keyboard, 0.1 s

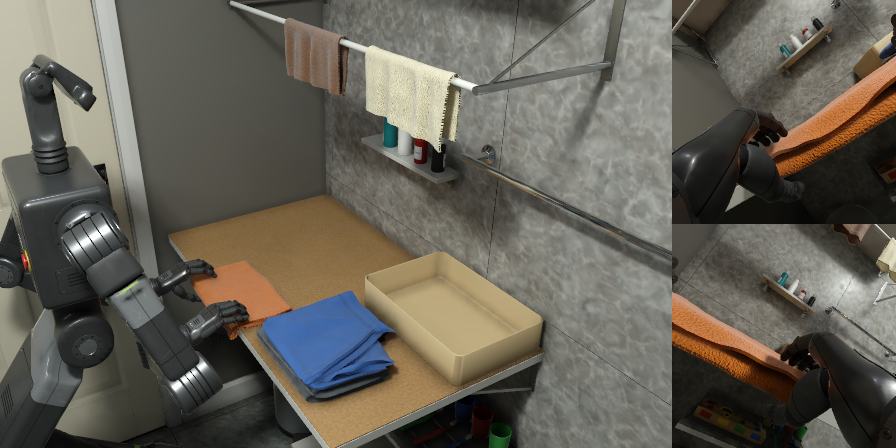R -277 1011 1376, 64 58 50, 50 -81 30, 66, tips 15 7 124, 21 87 125, 4 88 125, -13 87 121, -28 89 109. L -382 1011 1555, 70 59 41, -51 81 -30, 67, tips 15 -6 125, 21 -87 126, 4 -87 125, -12 -88 122, -27 -87 110. Base. Camera 1806, 0 46 89, 100 1 0

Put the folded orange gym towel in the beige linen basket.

R> d2 r4 w1 L> d2 r3 w1
